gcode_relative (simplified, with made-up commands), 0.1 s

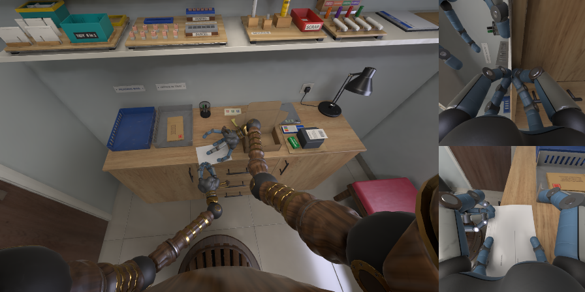R 698 -16 884, -13 85 -50, 75 -25 -61, 149, tips 0 -85 178, 84 0 179, 2 83 179, -83 -1 179. L 615 39 820, 99 15 -5, 7 -70 -71, 6, tips 0 13 178, 13 -1 179, 1 -13 178, -13 1 178. Base. Head -5 55. Camera 107 -7 1755, 57 -5 -82, -9 -100 0

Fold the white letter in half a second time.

T1 G91 G1 X0.0 Y0.0 Z0.0 A0.0 B0.0 C0.0 S153.4
T2 G91 G1 X0.3 Y-0.2 Z0.7 A0.5 B0.0 C-0.2 S0.0
